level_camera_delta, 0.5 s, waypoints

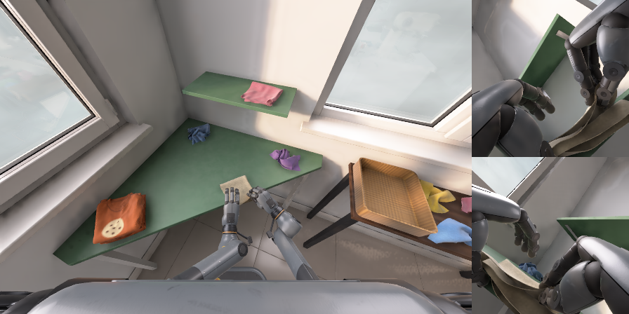R 71 714 348, -56 58 60, -36 -82 45, 0, tips 16 38 124, 24 50 125, 6 49 125, -13 48 121. L -10 715 333, -3 47 88, -6 88 -48, 67, tips 17 -4 124, 27 -88 125, 6 -89 125, -16 -89 121. Base. Head 0 50. Camera 1521, 0 77 64, 100 0 0

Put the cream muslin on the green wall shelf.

R500500500500500500500t504530486i499483492m500490495r500501500 L500500494500500500482t499491500i499510500m500510500r500510500 B500500500
